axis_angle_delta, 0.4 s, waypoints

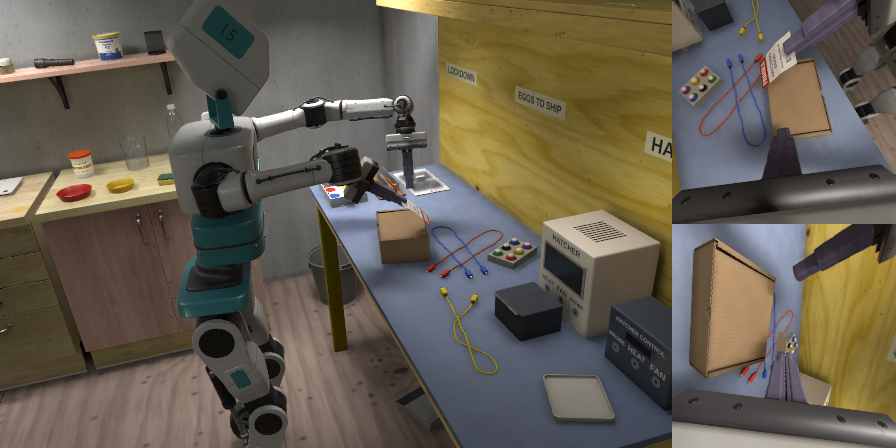R 551 18 184, 83 -6 -56, 56 -6 83, 0. L 609 175 167, -6 -42 -91, -99 13 0, 0. Base. Camera 243 -1508 859, 6 90 -43, 99 -11 -9

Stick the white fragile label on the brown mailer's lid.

right position: -2.0 5.9 -0.5; rotation: -0.40 -0.49 -0.77 3.5; gripper: 0.0
left position: 0.0 0.0 0.0; rotation: -0.85 -0.52 0.10 0.1; gripper: 0.0
base: 0.0 0.0 0.0
